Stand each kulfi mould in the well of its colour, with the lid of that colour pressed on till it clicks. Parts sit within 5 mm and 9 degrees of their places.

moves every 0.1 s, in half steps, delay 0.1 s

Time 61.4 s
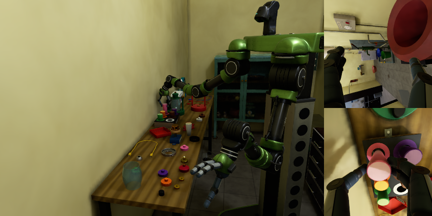C516 R499640756500600499596500471036t500473645i512526646m488527646e566594682 L523614413429533438525594522126t500575645i512426647m488426647e609633487

R504548497
R504536497t500507499i500494499m500494499
R502522496t500502500i500498500m500498500
Rt500499500i500501500m500501500
R501500498t500498500i500502500m500502500
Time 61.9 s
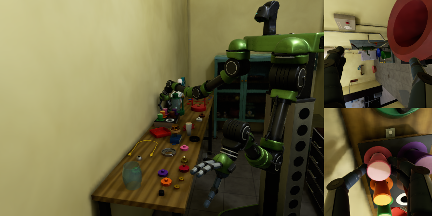C516 R499649756500600500595500470037t500472645i512527647m488527647e567596681 L523614413429533438525594522126t500575645i512426647m488426647e609633487

Rt500497500i500503500m500503500
Rt500496500i500504500m500504500
Rt500493500i500507500m500506500
hold
hold
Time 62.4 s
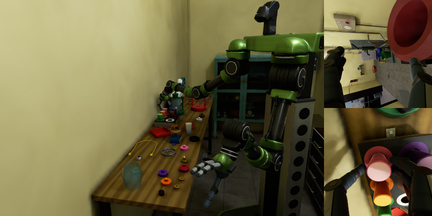C516 R499650756500600500595500470047t500467645i512531647m488532647e567596681 L523614413429533438525594522126t500575645i512426647m488426647e609633487

Rm500502500
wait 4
R504480497500498500500
R504460493499496502500
R503434474497492501500
R502420449495486502500
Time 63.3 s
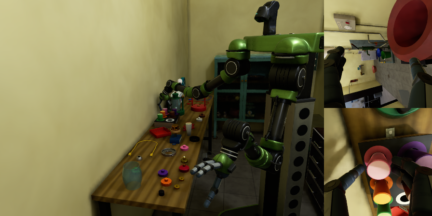C516 R499647756500600500596500471054t500464645i512535647m488535647e567596681 L523614413429533438525594522126t500575645i512426647m488426647e609633487

R509422416495480502500
R517436391495478502500
R531456374496480500500
R542474366498482499500
R552490365498484499500
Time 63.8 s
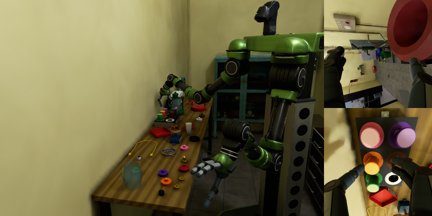C516 R501634740499600497598501482054t500464645i512535647m488535647e569605674 L523614413429533438525594522126t500575645i512426647m488426647e609633487

R558502366498486499500
R563508366498488499500
R565512367501488498500
R566512368501488498500
R567512370501488498500
